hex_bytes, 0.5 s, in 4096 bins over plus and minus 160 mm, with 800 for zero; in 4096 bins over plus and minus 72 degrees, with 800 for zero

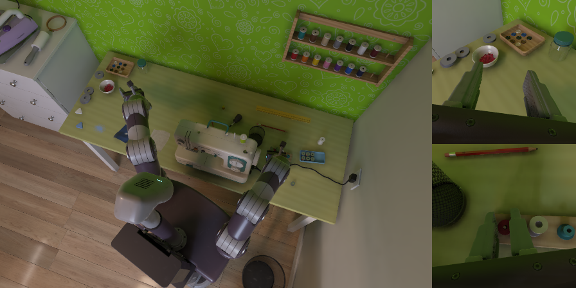R 298 1433 595, 8 71 70, 99 1 -12, 20. L -470 1289 880, -54 42 73, 84 27 47, 56. Base. Camera 1464, 0 92 40, 100 1 0

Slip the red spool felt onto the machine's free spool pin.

8A07FA7477FF7FC7FFD12800800800800800800663800800800
